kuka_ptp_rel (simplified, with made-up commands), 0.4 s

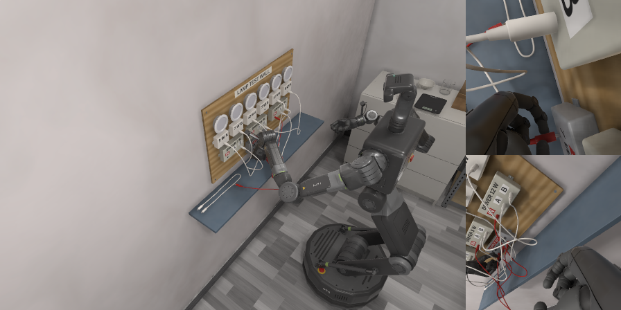R joints -29 35 23 130 99 -51 47, 311 -207 1011, 8 100 -6, 94 -9 -33, 9, tips 18 30 107, 18 64 108, 7 44 74, -10 40 66, -22 39 60. L joints 53 29 -39 88 47 -90 144, 598 162 973, 48 -67 -57, 0 -64 76, 0, tips 16 -38 106, 24 -59 109, 6 -45 63, -10 -43 55, -22 -42 50. Torso joints 336. Base. Camera -167 1221 2149, 49 -55 -68, -77 -63 -5

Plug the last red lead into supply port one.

R: PTP_REL {A1 0.05, A2 0.03, A3 -0.06, A4 -0.02, A5 -0.05, A6 0.02, A7 0.05}
R: GRIP(9.2)
L: PTP_REL {A1 0.98, A2 -0.86, A3 -0.10, A4 -1.99, A5 -0.13, A6 0.26, A7 -0.81}
L: SET_thumb({thumb_x 1.4, thumb_y -5.9, thumb_z -4.6})
L: SET_index({index_x 1.9, index_y 6.0, index_z -5.3})
